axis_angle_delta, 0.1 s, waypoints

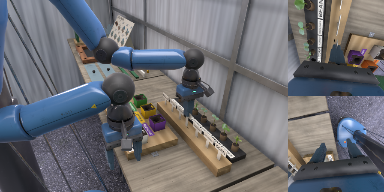R 260 -222 1002, 0 0 -100, -98 -17 0, 67. L 547 -7 968, 0 0 -100, -99 -17 0, 1. Base. Camera 218 -656 1457, 20 84 -50, 97 -23 -1

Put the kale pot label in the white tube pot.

right position: 0.0 0.0 0.0; rotation: 0.34 0.35 -0.87 0.6
left position: -8.0 -0.7 1.9; rotation: -0.93 0.37 0.04 0.8; gripper: 0.0
base: 0.0 -0.1 0.0
